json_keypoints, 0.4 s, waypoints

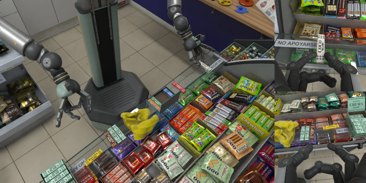R 458 -331 118, 77 11 -63, 14 -99 0, 33, tips 0 -26 145, 23 104 128, 0 25 147, -23 -22 97. L 421 361 35, 76 15 -63, 20 -98 0, 15, tips 0 18 146, 23 -104 128, 0 -15 147, -23 22 98. Base. Camera 935 -373 845, -51 32 -80, 51 86 2
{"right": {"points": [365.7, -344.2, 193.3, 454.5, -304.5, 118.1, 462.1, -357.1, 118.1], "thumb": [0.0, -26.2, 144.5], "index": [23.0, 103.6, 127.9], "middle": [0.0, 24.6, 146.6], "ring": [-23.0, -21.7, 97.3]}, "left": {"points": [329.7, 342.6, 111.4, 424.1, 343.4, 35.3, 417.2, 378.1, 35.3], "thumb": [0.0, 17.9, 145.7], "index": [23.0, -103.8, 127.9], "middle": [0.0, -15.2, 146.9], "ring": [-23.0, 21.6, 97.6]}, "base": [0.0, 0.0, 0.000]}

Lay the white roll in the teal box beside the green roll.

{"right": {"points": [365.7, -344.9, 193.0, 454.5, -305.3, 117.8, 462.1, -357.6, 117.8], "thumb": [0.0, -26.4, 144.5], "index": [23.0, 103.1, 127.6], "middle": [0.0, 24.0, 146.8], "ring": [-23.0, -21.6, 97.2]}, "left": {"points": [328.3, 304.2, 170.1, 421.3, 310.3, 93.8, 417.5, 330.8, 93.8], "thumb": [0.0, 10.2, 143.5], "index": [23.0, -103.7, 128.0], "middle": [0.0, -0.4, 141.1], "ring": [-23.0, 21.5, 97.9]}, "base": [-0.2, 0.3, -0.001]}
